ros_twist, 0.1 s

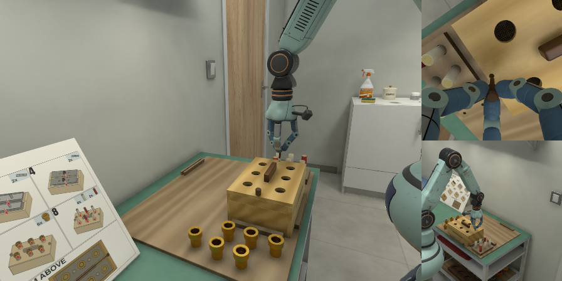R 381 69 151, 0 0 -100, 69 72 0, 7, tips 0 -12 146, 11 6 146, -9 5 146. Base. Camera 42 701 399, 68 -66 -30, -71 -71 -5

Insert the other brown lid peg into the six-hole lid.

twist: {linear: {x: 0.010, y: 0.000, z: -0.030}, angular: {x: 0.00, y: 0.00, z: 0.00}}
gripper: {position: 0.000}
thumb: {thumb_x: 0.000, thumb_y: 0.000, thumb_z: 0.000}
index: {index_x: 0.000, index_y: 0.000, index_z: 0.000}
middle: {middle_x: 0.000, middle_y: 0.000, middle_z: 0.000}
cmd_vel: {linear: {x: 0.000, y: 0.000}, angular: {z: 0.00}}
